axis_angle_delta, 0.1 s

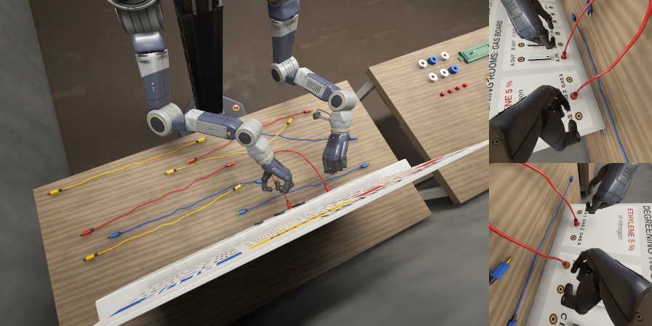R 628 -3 109, 68 -34 -65, 44 90 0, 12, tips 17 28 106, 18 67 107, 6 43 74, -10 41 66, -22 40 59. L 634 250 108, 69 32 -64, -43 90 -1, 12, tips 17 -28 107, 17 -66 108, 6 -43 74, -10 -40 66, -22 -40 58. Base. Camera 685 -216 868, -24 20 -95, 39 92 9

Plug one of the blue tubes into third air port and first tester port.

right position: -0.2 -1.6 -0.1; rotation: -0.03 -0.04 -1.00 9.0; gripper: 1.2; thumb: 0.0 0.0 0.0; index: 0.0 -0.1 0.0; middle: 0.0 0.0 0.0; ring: 0.0 -0.1 -0.1; little: 0.0 -0.1 0.1
left position: 0.1 2.6 -0.1; rotation: 0.00 0.01 1.00 8.5; gripper: 1.2; thumb: 0.0 0.0 0.0; index: 0.0 0.0 -0.1; middle: 0.0 0.0 0.0; ring: 0.0 0.0 0.0; little: 0.0 0.1 0.1
base: 0.0 0.0 0.0
